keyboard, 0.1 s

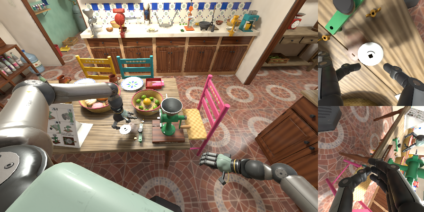R 241 694 234, -68 64 37, -55 -77 32, 0, tips 0 -8 144, 23 2 146, 0 6 147, -23 2 146. L -249 720 485, -1 100 0, -68 -1 -73, 50, tips 0 38 136, 23 -98 133, 0 -30 131, -23 -102 129. Base. Camera 782, 0 73 68, 100 0 0

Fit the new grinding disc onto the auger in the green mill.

L> f1 x9 thumb 0 -1 4 middle 0 3 -1
